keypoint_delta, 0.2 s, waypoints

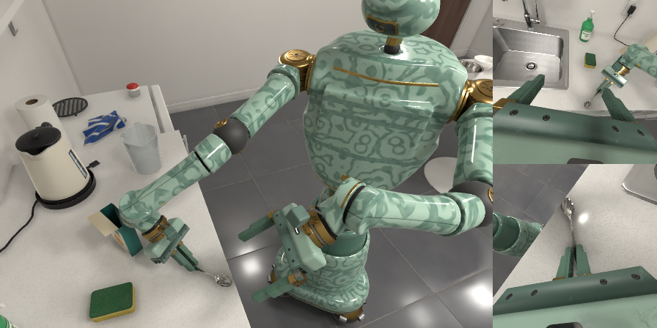R -150 729 413, 57 78 -26, -42 1 -91, 8. L 9 496 283, -81 57 -17, -20 0 98, 110. Camera 745, 0 67 74, 100 1 0

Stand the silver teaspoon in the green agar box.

R497464500495501496502501510 L500500499500499507499499498
